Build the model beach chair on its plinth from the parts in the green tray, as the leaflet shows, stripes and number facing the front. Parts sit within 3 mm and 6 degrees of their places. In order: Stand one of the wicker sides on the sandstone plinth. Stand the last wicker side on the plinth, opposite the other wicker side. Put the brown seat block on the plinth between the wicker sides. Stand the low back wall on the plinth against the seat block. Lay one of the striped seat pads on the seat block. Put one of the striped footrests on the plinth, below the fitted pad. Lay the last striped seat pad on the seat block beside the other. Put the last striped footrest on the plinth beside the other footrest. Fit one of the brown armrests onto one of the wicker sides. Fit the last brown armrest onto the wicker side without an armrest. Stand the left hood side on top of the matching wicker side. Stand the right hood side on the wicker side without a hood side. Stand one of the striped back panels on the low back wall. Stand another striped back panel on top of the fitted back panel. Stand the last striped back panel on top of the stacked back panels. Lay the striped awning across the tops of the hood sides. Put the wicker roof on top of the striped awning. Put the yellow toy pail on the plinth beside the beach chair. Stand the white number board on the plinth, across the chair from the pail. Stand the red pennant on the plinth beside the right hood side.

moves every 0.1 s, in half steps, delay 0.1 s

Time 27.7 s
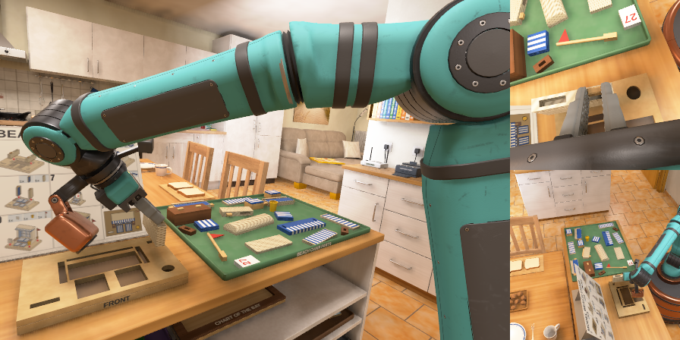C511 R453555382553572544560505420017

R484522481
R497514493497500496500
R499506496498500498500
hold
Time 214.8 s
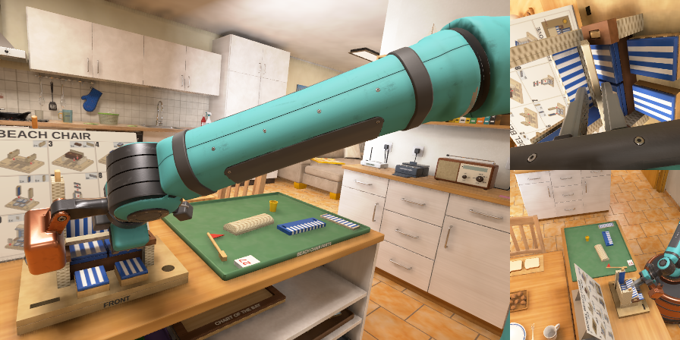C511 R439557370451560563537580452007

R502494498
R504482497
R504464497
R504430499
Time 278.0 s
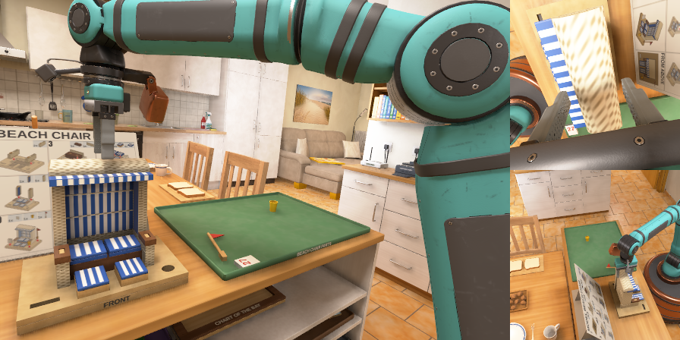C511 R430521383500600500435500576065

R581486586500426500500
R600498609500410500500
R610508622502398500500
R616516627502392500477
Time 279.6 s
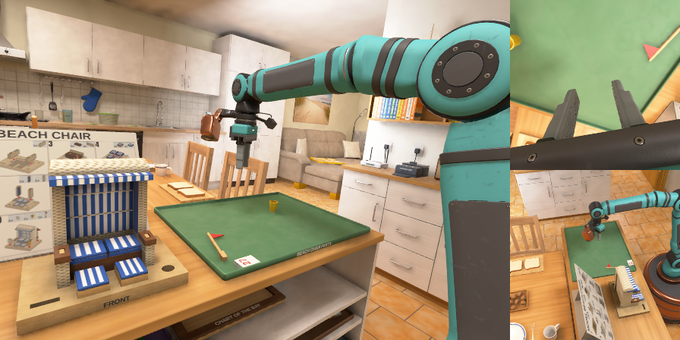C511 R499539462499600500486500401042

R610568622502396498500
R607572616502400500500
R600580607502408500500
R587584594502422500500
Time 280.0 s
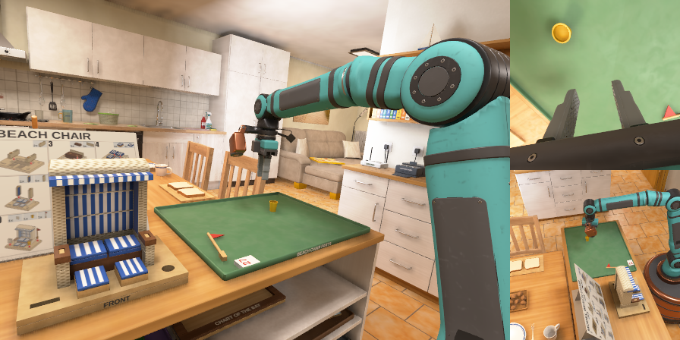C511 R516551481499600500541500409042

R566584571502440498500
R546576548502458498500
R526560528502474498500
R515542513500486500500
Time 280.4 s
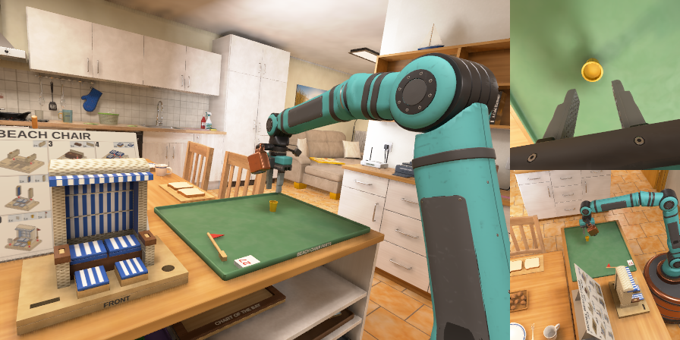C511 R525564491500600500566500425042

hold
hold
hold
hold
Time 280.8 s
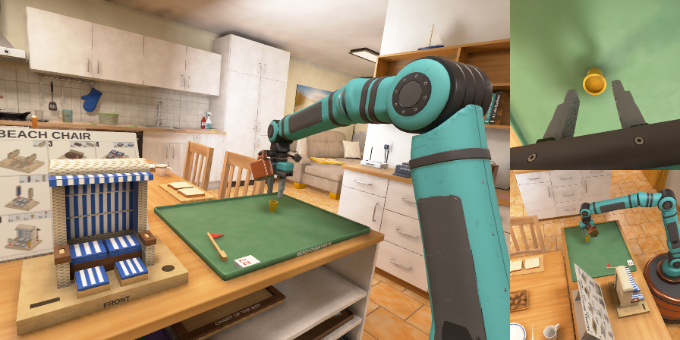C511 R525567492500600500567500426042

hold
hold
R500498498
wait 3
R500508500
R500520500
R500534498
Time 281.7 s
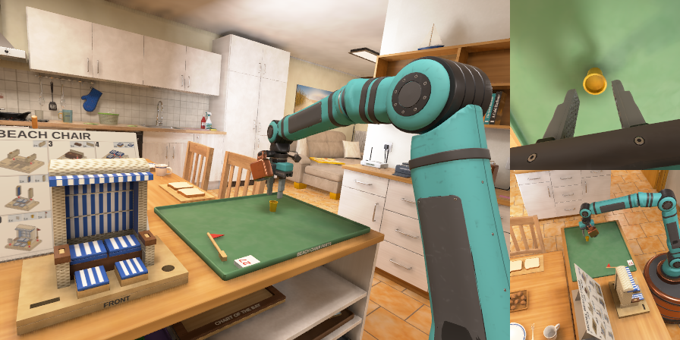C511 R525568492500600500567500426042

R500542498
R502538498
R502528498
R502514500
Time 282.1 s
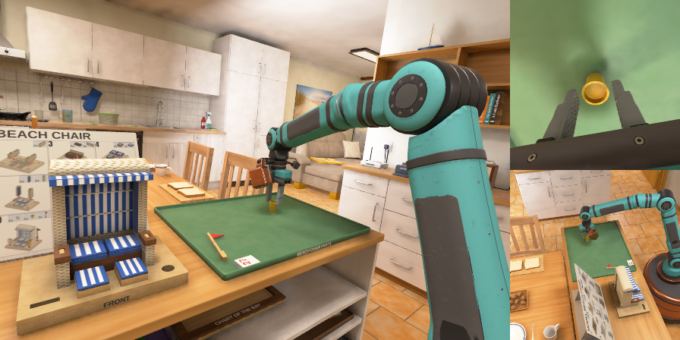C511 R525575492500600500567500426042

R502506498500500500460
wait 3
R502498498
R502486498
R501470494
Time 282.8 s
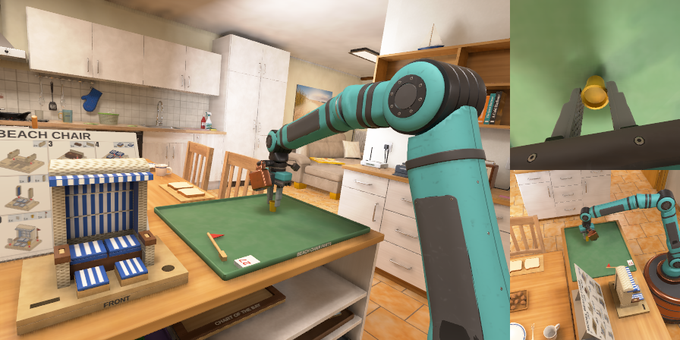C511 R525575492500600500567500426029

R503454475500494500500
R503446449502486500500
R501448408502474500500
R497454374500464500500
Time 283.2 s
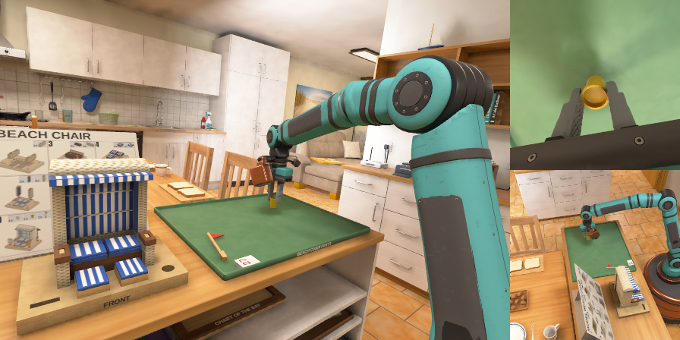C511 R525569487500600500571500429029

R488462348500456500500
R479468335498450500500
R468474331498446500500
R460480331498446500500
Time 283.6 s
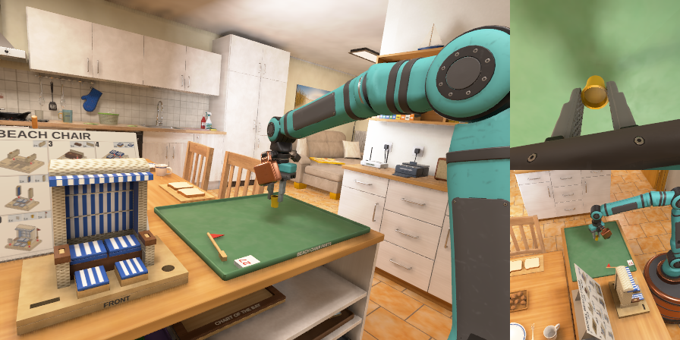C511 R523563464500600501586500448029

R452484330498444500500
R444486332498444500500
R434490335498444500500
R425492339498442500500
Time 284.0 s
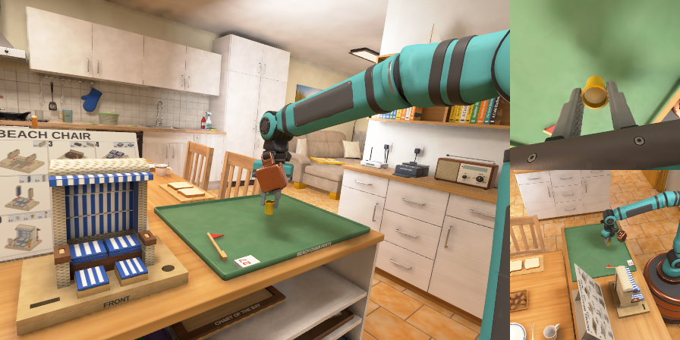C511 R515561437500600501597500477029

R417496343498442500500
R410498348498442500500
R401500352498444500500
R394502357498444500500
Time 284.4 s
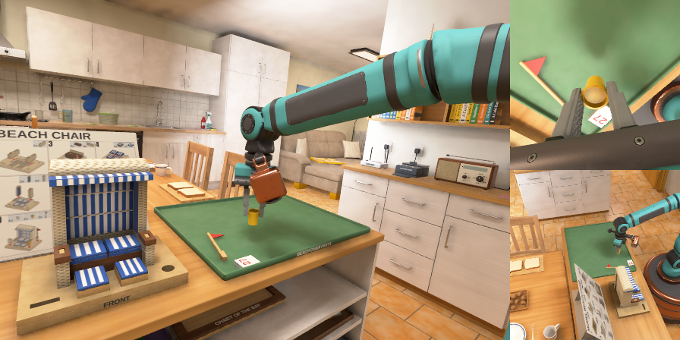C511 R502560412500600501600499509029

R387506363498444500500
R382510370498444502500
R378514383498448502500
R382518394498452502500
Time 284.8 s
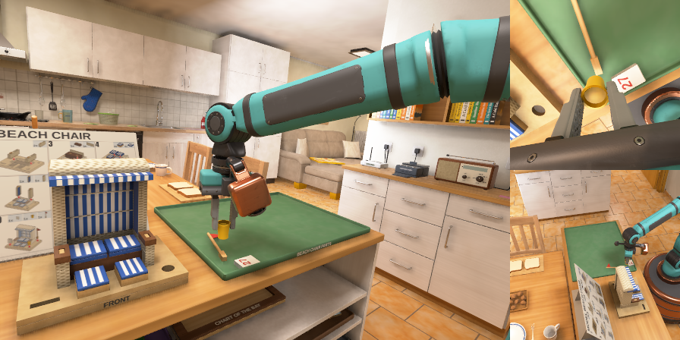C511 R484562390501600501592499539029

R394522414498460500500
R412526433498468500500
R439526457498480502500
R463526476498488502500
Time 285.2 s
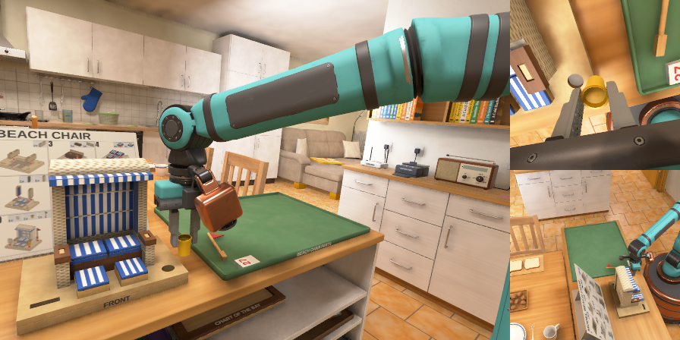C511 R467566377501600501581499558029

R484518489
hold
hold
R500500498
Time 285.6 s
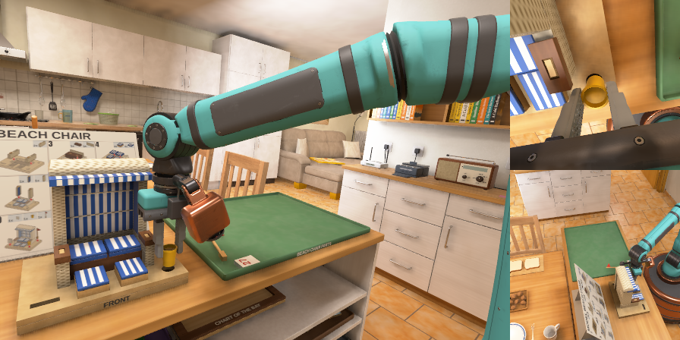C511 R464569375500600500579500561029

hold
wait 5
R504498499
hold
hold
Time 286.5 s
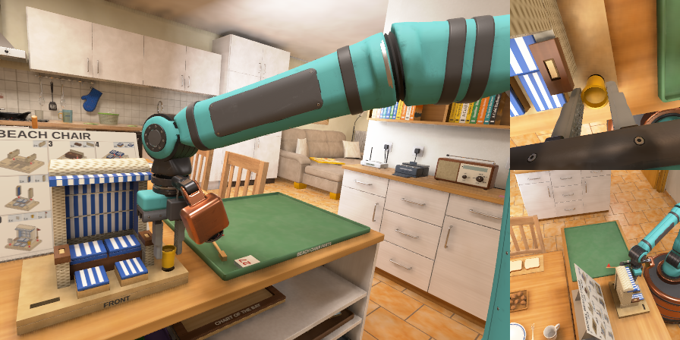C511 R464569375500600500579500561029

hold
hold
R504500497
R504504497502500502500
R504508497
